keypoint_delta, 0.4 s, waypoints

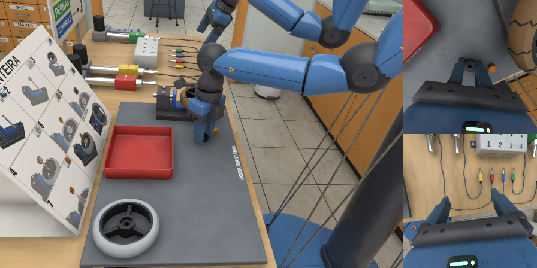R 44 369 1090, -42 89 18, -19 -28 94, 94. L 54 506 691, 0 100 0, 67 0 74, 28. Camera 532, 6 59 81, 100 -10 0

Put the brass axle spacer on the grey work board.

R500500500 L500501500509501511490501490
